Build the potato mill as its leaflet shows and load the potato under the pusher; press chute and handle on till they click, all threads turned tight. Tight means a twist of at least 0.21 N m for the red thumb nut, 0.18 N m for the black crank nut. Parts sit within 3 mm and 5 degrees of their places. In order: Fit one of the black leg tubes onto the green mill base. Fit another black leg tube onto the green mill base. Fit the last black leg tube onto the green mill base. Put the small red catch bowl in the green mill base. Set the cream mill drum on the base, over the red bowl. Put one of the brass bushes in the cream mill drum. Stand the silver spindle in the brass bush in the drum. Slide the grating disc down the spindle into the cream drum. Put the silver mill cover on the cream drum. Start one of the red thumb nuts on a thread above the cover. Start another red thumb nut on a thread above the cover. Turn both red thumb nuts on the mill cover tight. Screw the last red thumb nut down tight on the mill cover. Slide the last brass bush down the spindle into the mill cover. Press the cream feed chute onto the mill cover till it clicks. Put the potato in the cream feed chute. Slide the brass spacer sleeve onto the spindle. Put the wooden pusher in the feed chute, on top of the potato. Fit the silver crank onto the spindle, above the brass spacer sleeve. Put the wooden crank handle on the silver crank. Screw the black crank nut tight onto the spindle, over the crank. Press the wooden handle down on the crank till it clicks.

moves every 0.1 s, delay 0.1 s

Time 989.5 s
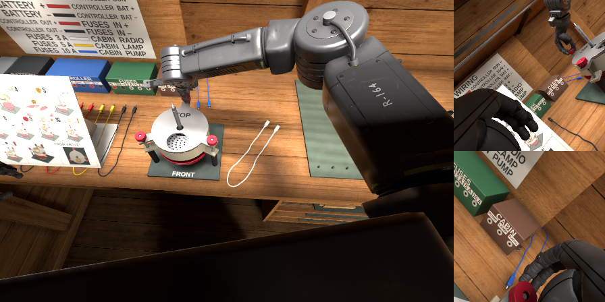C560 R466618363500600499499501600023t511521604i520557605m506557605r492534549l482533544e536549317 L380607285516591539467542416032t513483605i520438605m505439605r492466556l482467550e384555182

R502499499500516499500t501500500i500502500m500501500
R502499499500485499500t501500500i500503500m500502500e515508503
R502499499500461500500t501499500i500503500m500502500
R502499498500446500500m500502500
R502499499500439501500m500501500e545498507
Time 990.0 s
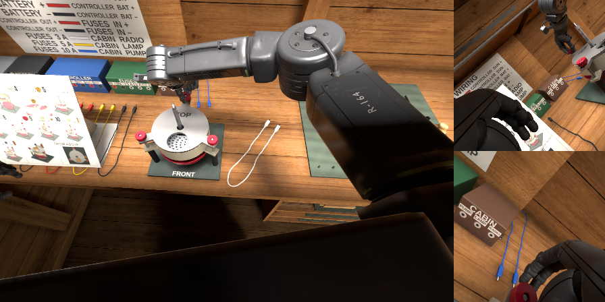C560 R466618363500600499506501600028t511519605i520560605m506559605r492534550l482533545e538555317 L380607285516591539467542416032t513483605i520438605m505439605r492466556l482467550e384554182

R502499499500437501500
R501499499500437501500t501500500r500500502l500500501
R501498499500437501500r500500503l500500503
R501498499500437502500
R501498501500437502500
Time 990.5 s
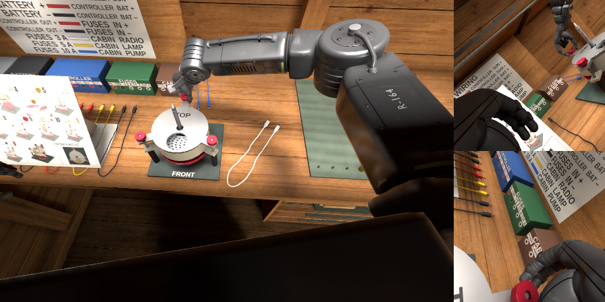C560 R466618363502600499425503566029t512519605i520560605m506560605r492534552l482533547e550556318 L379607285516591539467542416032t513483605i520438605m505439605r492466556l482467550e384554182

R501498501500437503500r500500501
R500498500500437503500r500500501
R500499498500442503500t501504500i500496500m500496500r500500502l501500502e449513493
R500499497500459503500t501506500i500495500m500495500r500500502
R500499498500483502500i500495500m500495500
